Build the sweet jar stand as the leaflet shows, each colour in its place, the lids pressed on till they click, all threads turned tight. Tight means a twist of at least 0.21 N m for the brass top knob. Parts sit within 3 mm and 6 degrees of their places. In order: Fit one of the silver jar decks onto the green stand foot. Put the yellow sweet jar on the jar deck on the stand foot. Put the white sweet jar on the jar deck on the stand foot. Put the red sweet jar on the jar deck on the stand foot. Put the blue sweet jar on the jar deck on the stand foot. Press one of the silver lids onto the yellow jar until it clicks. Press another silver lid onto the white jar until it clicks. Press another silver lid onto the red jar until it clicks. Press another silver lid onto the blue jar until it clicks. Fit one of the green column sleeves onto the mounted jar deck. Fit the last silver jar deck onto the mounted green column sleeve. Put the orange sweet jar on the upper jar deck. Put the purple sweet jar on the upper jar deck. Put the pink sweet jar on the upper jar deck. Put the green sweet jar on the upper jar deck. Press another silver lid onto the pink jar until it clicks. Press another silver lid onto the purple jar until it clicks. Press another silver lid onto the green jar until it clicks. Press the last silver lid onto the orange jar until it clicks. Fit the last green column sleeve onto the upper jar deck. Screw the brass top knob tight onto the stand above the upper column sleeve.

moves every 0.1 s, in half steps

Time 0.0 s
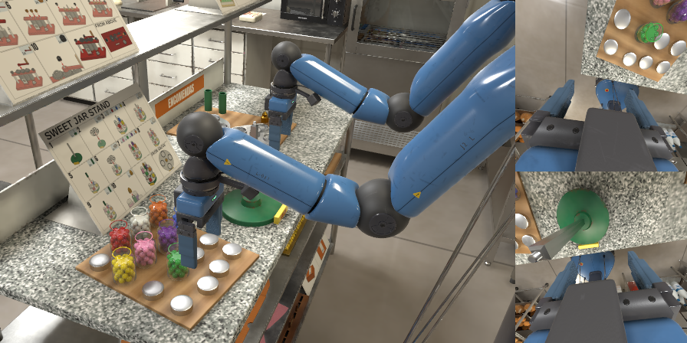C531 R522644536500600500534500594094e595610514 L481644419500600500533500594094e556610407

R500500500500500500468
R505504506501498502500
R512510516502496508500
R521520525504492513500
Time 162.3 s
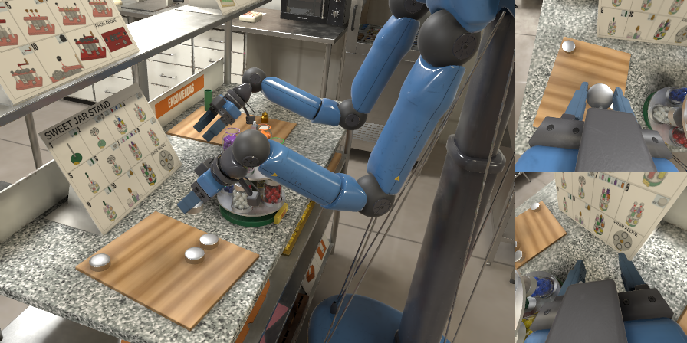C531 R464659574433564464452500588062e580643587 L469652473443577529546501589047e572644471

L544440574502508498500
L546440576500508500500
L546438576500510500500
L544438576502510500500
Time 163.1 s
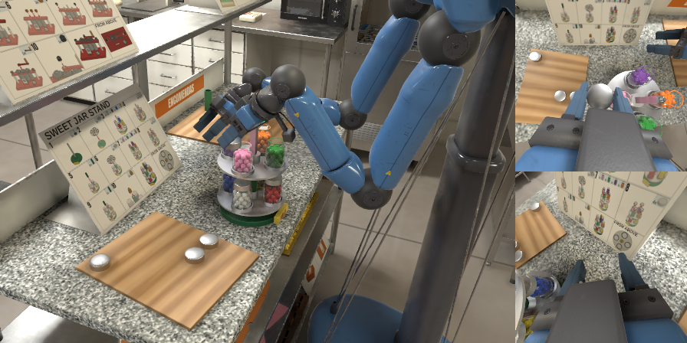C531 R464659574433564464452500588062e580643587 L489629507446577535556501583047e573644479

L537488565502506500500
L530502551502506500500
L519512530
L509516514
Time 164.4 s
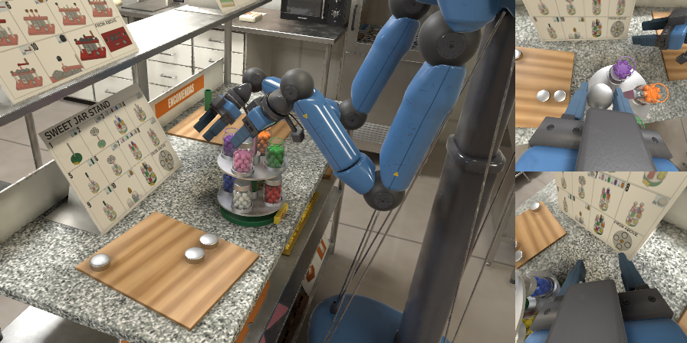C531 R464659574433564464452500588062e580643587 L495635516449577538559500581047e581646480

L500522500
L500522500
L502518500
L502518502
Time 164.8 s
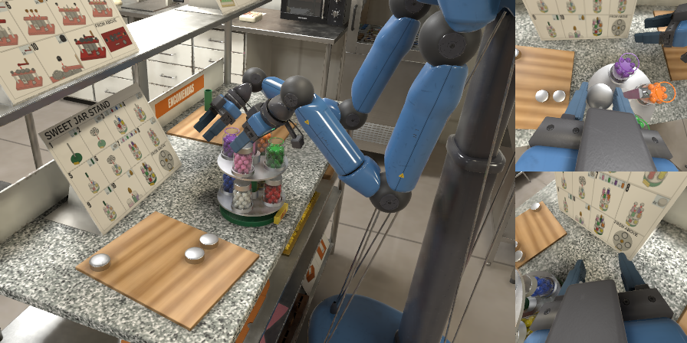C531 R464659574433564464452500588062e580643587 L495638516448576538559500581047e584647479

hold
hold
L499506504
L499498504497500497514
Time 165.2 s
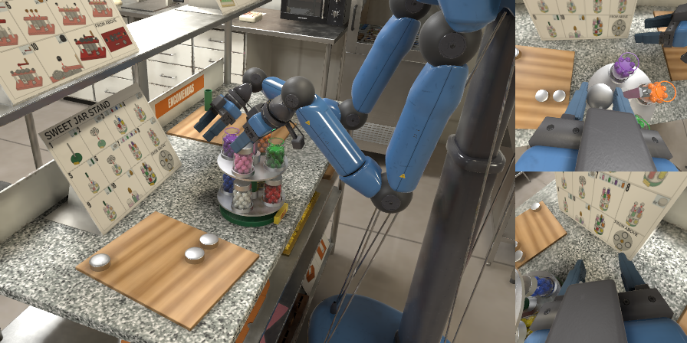C531 R464659573433564464452500588062e580643587 L496638516448576538558500581047e584647479

hold
L500498502500500500500
hold
hold
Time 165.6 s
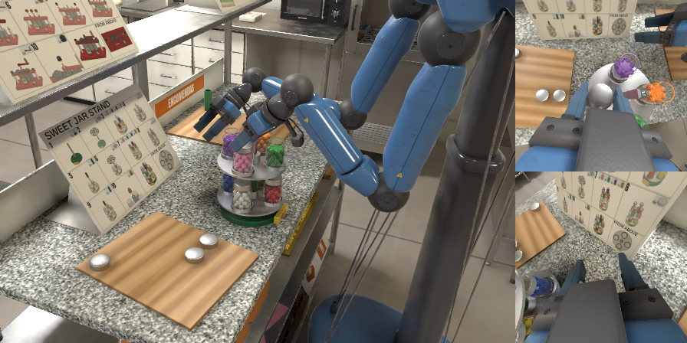C531 R464659574433564464452500588062e580643587 L495638516448577537558500581047e583647480

L500500500
hold
hold
L500496500
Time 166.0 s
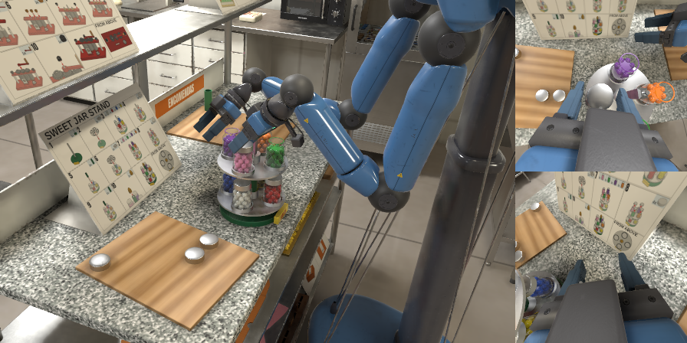C531 R464659574433564464452500588062e580643587 L495638516448577537558500581061e583647480

L502482500
L500468498
L492462492500498500500
L482466486500496500500
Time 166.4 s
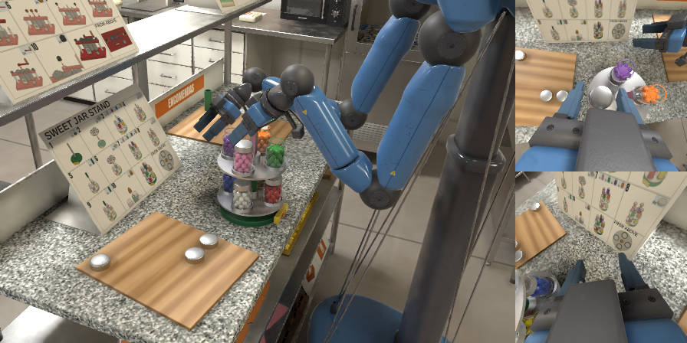C531 R464659574433564464452500588062e580643587 L494631515447577537557500582061e578646481

L464478475500492500500
L445492467500488500500
L431506460500486500500
L422518454500484500500
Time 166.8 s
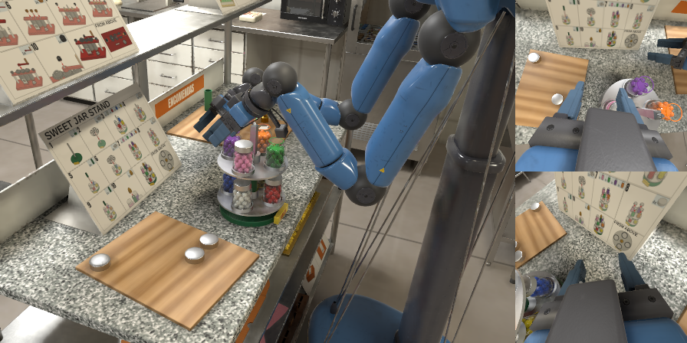C531 R464659574433564464452500588062e580643587 L483630509445577533551500586061e570643481

L421528450500482502500
L423534450500482502500
L425540449500482500500
L427544449498482500500
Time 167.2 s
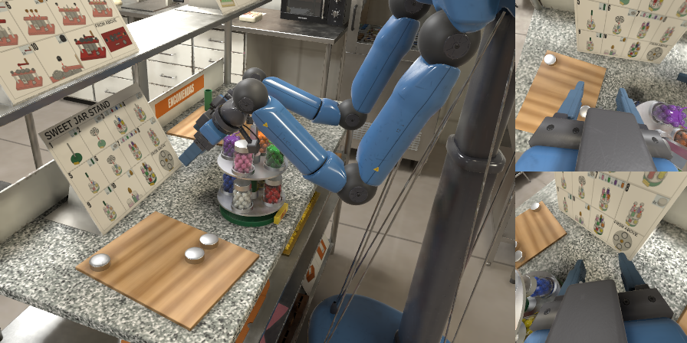C531 R464659574433564464452500588062e580643587 L466637498441577526539499592061e563642479

L429546449498482502500
L429546449500482502500
L429546451500482500500
L429546449498484500500
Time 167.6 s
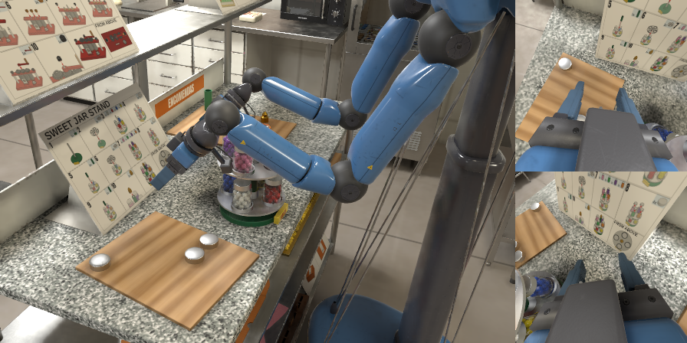C531 R464659574433564464452500588062e580643587 L448649485438577516525500597061e557639476

L429546449498484500500
L427546449500482502500
L429546451500482502500
L429546451498482500500
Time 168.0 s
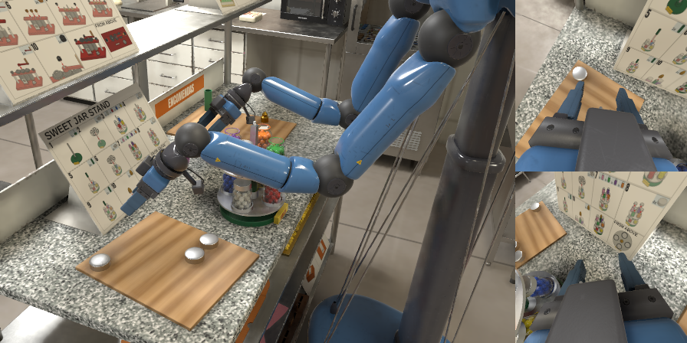C531 R464659574433564464452500588062e580643587 L432660474437577508513500599061e548634474

L432544452498482500500
L434542454500484502500
L444536460500486502500
L454530468498488500500
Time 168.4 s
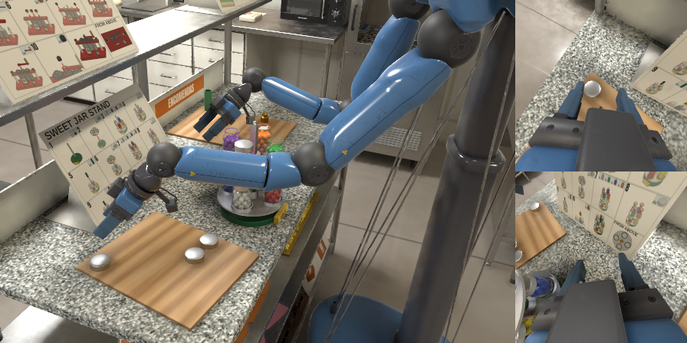C531 R464659574433564464452500588062e580643587 L418669464436577501501500600061e537626471

L464522475498492500500
L476516483500494500500
L488508491
hold
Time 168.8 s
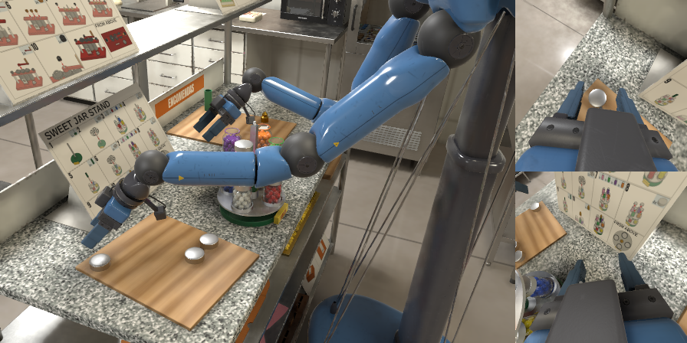C531 R464659574433564464452500588062e580643587 L413672461436577498497500600061e530619470

hold
hold
R500500500 L500502500
R500510500e500510500 L500510500e502512502
R500526500e500526500 L500524500e502528502
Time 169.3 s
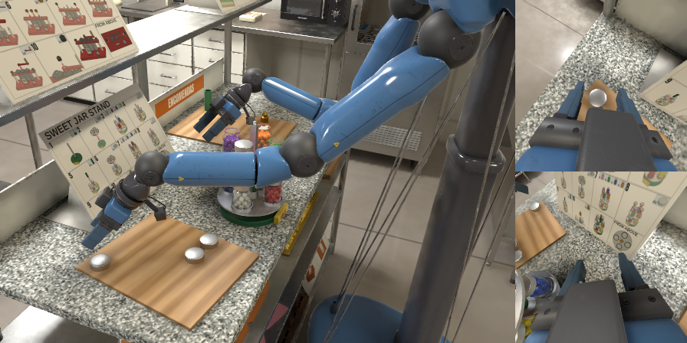C531 R464660574433564464452500588062e580644587 L413673461436577498497500600061e530620470

R500540500e500538500 L500540500e502540502
R500544500e500542500 L500546500e500542500
R500542500e500542500 L500542500e500542502
R500532500e498538500 L500530500e502540502
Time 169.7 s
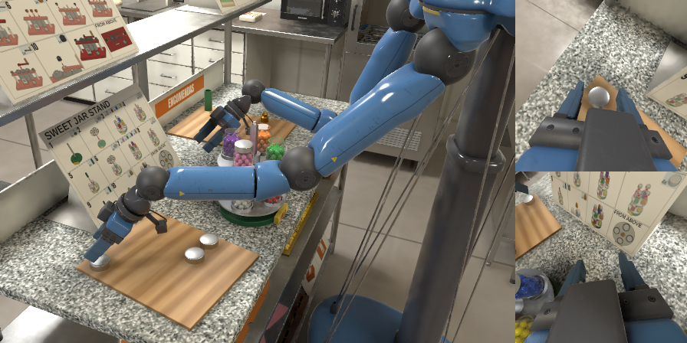C531 R464670574433564464452500588062e580653587 L413682461436577498497500600061e530629470

R502516500 L500514500e502524502
R502502500 Le500504502
hold
hold
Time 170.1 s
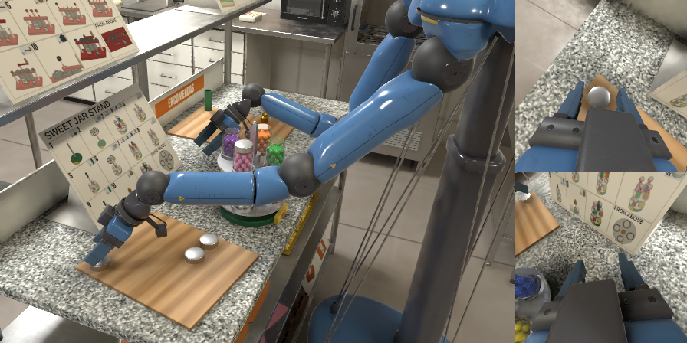C531 R464672574433564464452500588062e580656587 L413684461436577498497500600061e530632470

hold
L500516500
L500530502500498502500
L500530502
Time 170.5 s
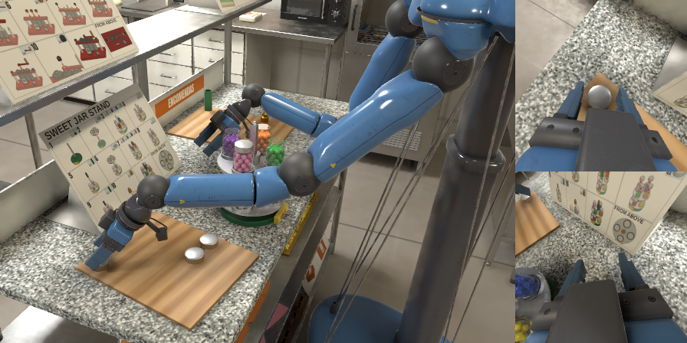C531 R464672574433564464452500588062e580656587 L413687461436577498497500600061e530632470

L502524500
L502514500
hold
hold
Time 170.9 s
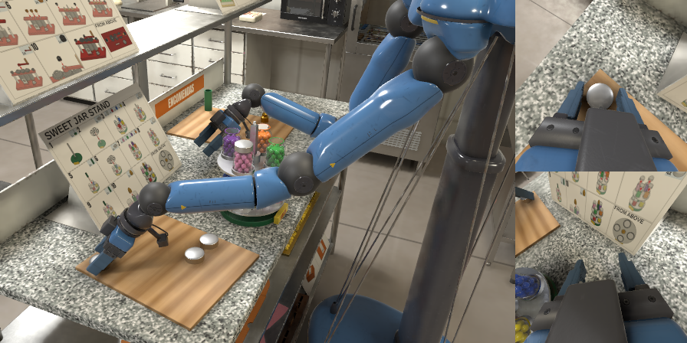C531 R464672574433564464452500588062e580656587 L413691461436576498497500600061e530631470

L500498500500500500460
L500498500500500500460
L500500500500500500460
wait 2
L500498500500500500460
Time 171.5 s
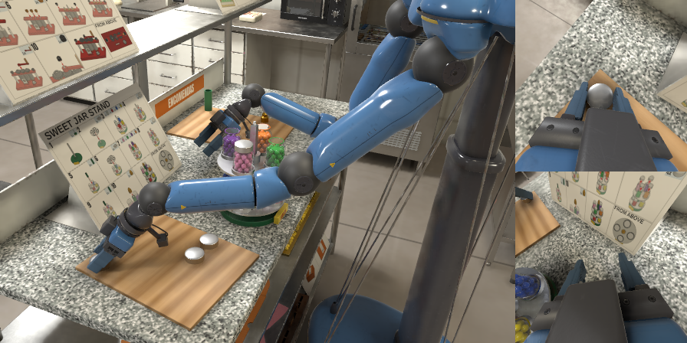C531 R464672574433564464452500588062e580656587 L413691461436576498497500600047e529631470

L502496500500500500490
L502482500500500500490
L503466503500502500490
L511448514500504500500
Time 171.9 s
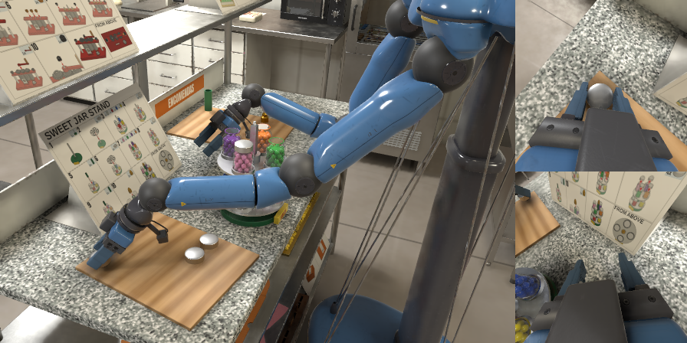C531 R464672574433564464452500588062e580656587 L413687461436576498497500600047e531632470

L523440528500506500500
L536438543500508500500
L546440557500512500500
L552444564500512500500
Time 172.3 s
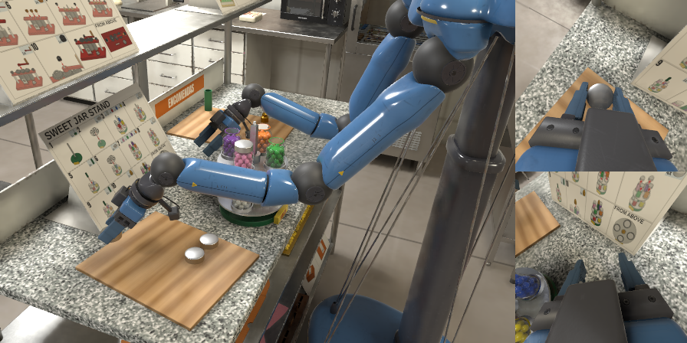C531 R464672574433564464452500588062e580656587 L420675468435576501502500600047e538640473

L552448568500514500500
L552448568500514500500
L552446566502514498500
L554444564502514498500
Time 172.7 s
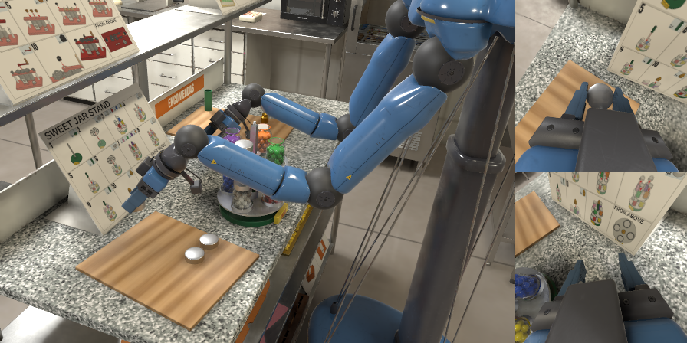C531 R464672574433564464452500588062e580656587 L431663483436576507512500599047e545645478

L554444564500514500500
L556444565500514500500
L556444565500514500500
L554448566500514498500
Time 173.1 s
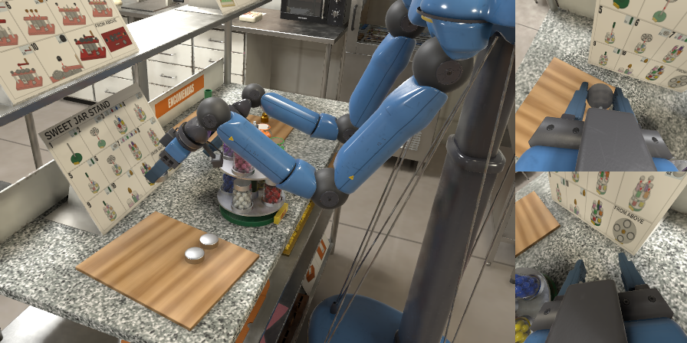C531 R464672574433564464452500588062e580656587 L445649498437576515523500597047e549647482

L554450568500514498500
L554456574500514500500
L553466578500514500500
L555472580502514500500
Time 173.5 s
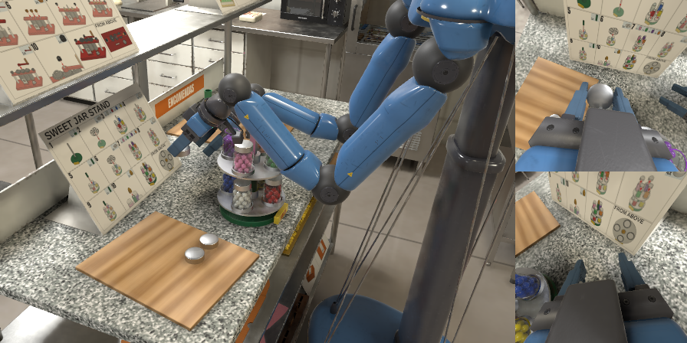C531 R464672574433564464452500588062e580656587 L455640512439576520532501595047e551648487

L559474579502512500500
L566472571500512500500
L571470560500512498500
L573472549500510498500
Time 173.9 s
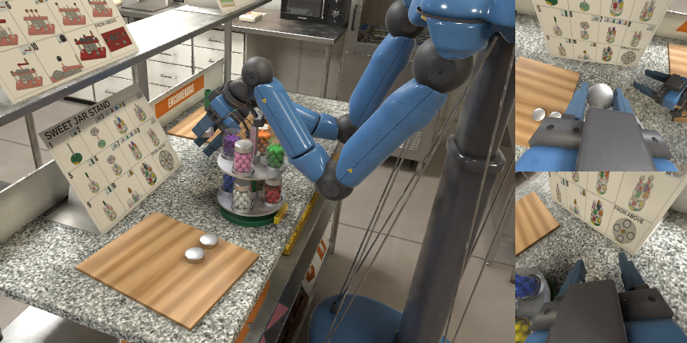C531 R464672574433564464452500588062e580656587 L471633530441576527542500591047e555648494

L568474538500508500500
L560482527500508500500
L548492520
L532504513500504500500
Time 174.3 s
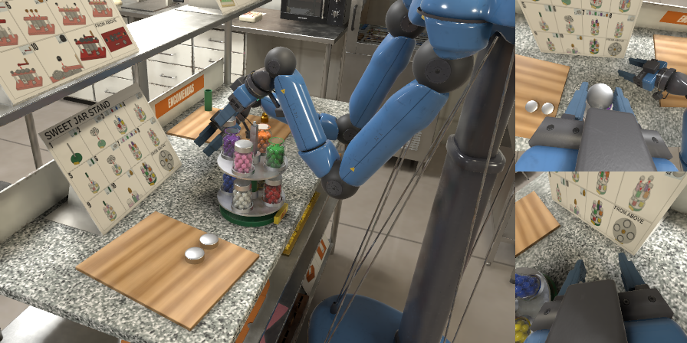C531 R464672574433564464452500588062e580656587 L484629536442576529546501589047e559650497

L518514506
L507510503
hold
L500500500
hold
